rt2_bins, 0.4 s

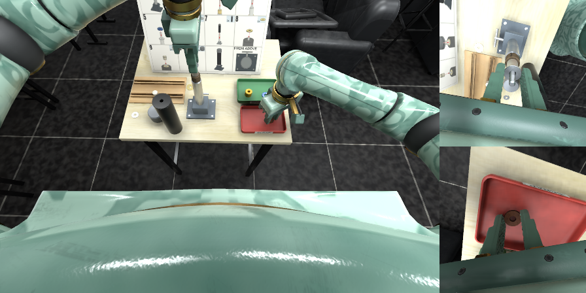R 439 -174 800, 0 0 -100, -47 88 0, 24. L 485 65 988, 0 0 -100, -100 2 0, 24. Base. Head 0 69. Camera 133 0 1321, 36 0 -93, 0 -100 0

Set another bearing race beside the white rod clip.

0 128 128 128 128 128 128 211 129 128 139 128 128 128 211 128 128 128 128 128
